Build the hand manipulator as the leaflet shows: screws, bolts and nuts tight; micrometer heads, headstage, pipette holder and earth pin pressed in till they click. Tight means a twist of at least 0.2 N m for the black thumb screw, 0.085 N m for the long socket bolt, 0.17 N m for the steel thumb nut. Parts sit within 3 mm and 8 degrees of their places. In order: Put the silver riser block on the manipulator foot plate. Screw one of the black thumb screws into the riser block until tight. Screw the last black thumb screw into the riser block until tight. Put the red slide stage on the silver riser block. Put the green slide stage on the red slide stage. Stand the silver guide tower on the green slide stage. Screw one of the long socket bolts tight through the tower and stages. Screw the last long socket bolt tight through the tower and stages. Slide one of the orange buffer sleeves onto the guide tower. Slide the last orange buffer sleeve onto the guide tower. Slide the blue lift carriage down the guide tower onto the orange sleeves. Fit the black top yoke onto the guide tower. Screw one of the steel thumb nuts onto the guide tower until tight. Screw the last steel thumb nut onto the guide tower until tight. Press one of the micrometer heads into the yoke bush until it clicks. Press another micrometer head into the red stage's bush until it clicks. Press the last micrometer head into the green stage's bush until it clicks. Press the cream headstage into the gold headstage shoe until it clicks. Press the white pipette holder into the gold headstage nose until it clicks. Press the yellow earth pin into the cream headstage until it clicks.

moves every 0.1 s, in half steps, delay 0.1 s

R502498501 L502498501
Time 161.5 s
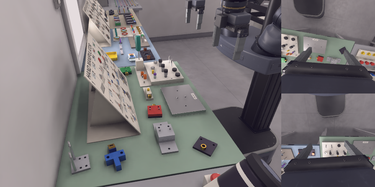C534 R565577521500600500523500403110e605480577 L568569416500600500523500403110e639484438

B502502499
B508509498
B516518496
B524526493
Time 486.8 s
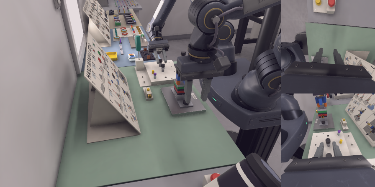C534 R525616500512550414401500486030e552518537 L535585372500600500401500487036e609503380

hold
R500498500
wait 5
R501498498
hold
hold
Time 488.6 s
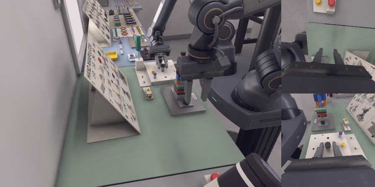C534 R526620493512550414401500486030e549519535 L535585372500600500401500487036e609503380

R502498501499500502470
hold
R502500501500500500500
hold
hold
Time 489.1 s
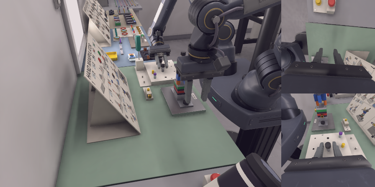C534 R526621493512550414401500486023e549519536 L535585372500600500401500487036e609503380

hold
hold
hold
R503480499
R503464499501498503500
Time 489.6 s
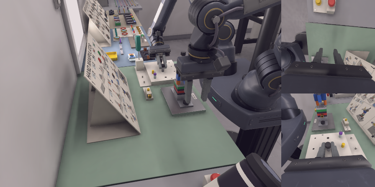C534 R526619493512550414401500486018e550519535 L535585372500600500401500487036e609503380

R503464493501488521500
R506474483501476540500
R509488476503464559500
R512500470503454572500
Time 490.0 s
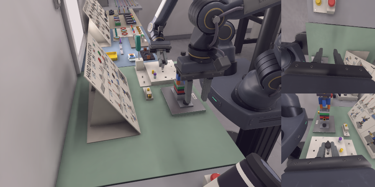C534 R527614490511555417408474470018e558513535 L535585372500600500401500487036e609503380

R513506468505446578500
R513506468505444578500
R513506468505442573500
R513506468505440573500
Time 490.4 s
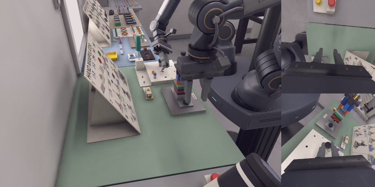C534 R529615484510563423447437442018e562511535 L535585372500600500401500487036e609503380

R513506468506438571500
R513506468506434571500
R513506468507432570500
R515506469506432567500
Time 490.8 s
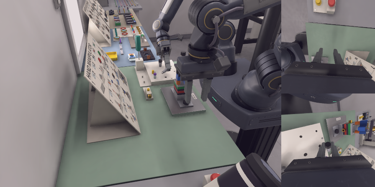C534 R531617477510571431516430430018e565510534 L535585372500600500401500487036e609503380

R515506469507430565500
R513506468507428563500
R513506468507426561500
R512506470506426556500
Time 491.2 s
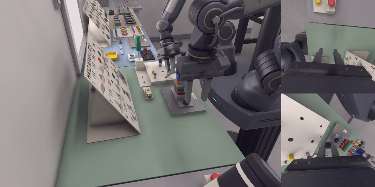C534 R534619470508579439577456453018e565509533 L535585372500600500401500487036e609503380

R512506470507424554500
R513506468508424553500
R512504466506444538500
R509500462504464524500
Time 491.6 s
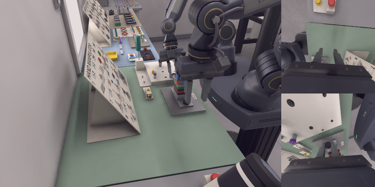C534 R536620462507586449600496506018e563509530 L535585372500600500401500487036e609503380

R505500476502484510500
hold
R502498501
hold
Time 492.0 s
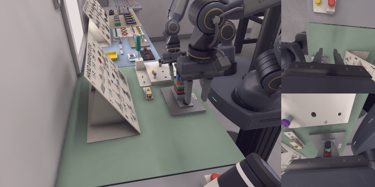C534 R537620459507587450599500513018e562509528 L535585372500600500401500487036e609503380

hold
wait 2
R504500497
R503500495499500502500
R504500491
